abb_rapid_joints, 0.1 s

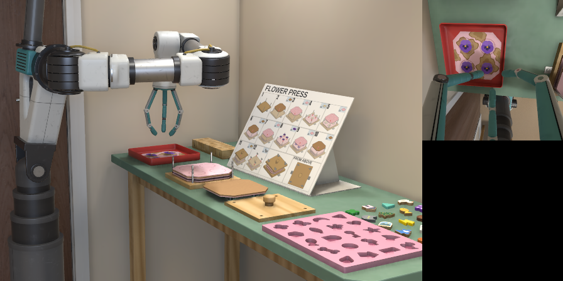R joints 97 22 -82 102 -88 94 17, 454 56 107, -1 8 -100, -46 -89 -7, 45, tips 0 -29 200, 25 15 200, -25 14 200. Torso joints 258. Base. Camera -489 -1997 518, 47 86 -19, 88 -48 0
MoveAbsJ [96.9,21.9,-82.0,102.0,-87.5,93.6,17.5], vmax, fine, tool0;
g_MoveTo 44.8;
Set_thumb [0.0,-28.8,199.7];
Set_index [25.3,14.6,199.6];
Set_middle [-24.8,14.0,200.0];
Set_torso [257.6];
Set_base [0.0,0.0,0.0];

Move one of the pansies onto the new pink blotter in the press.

MoveAbsJ [95.6,15.2,-85.8,97.8,-90.8,93.8,21.5], vmax, fine, tool0;
Set_index [24.9,14.3,199.5];
Set_middle [-24.9,13.9,199.9];
